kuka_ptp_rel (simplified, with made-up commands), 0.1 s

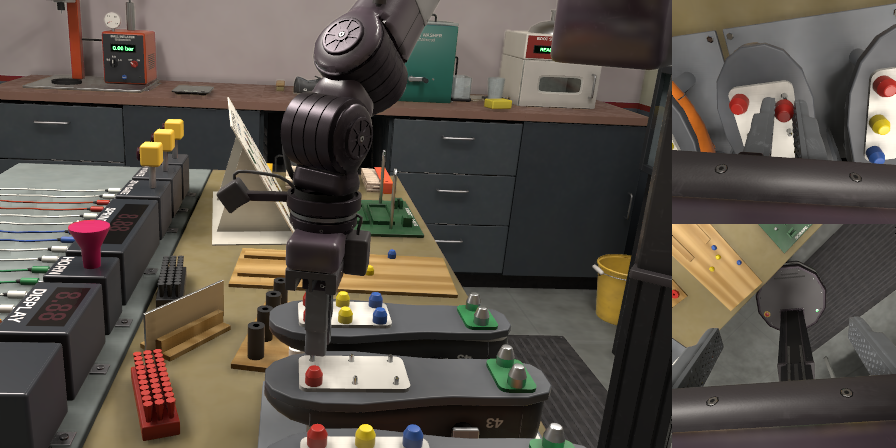R joints 148 12 -101 98 -84 55 174, 376 24 589, 0 0 -100, 0 -100 0, 110. L joints -9 104 -79 63 -2 41 118, 111 784 166, 0 0 -100, 44 -90 0, 15. Torso joints 937. Base. Camera -238 1269 487, 54 -78 -32, -81 -58 5

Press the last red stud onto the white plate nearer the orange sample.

L: PTP_REL {A1 -0.04, A2 -0.12, A3 0.05, A4 -0.23, A5 -0.02, A6 0.11, A7 -0.02}
L: GRIP(0.3)
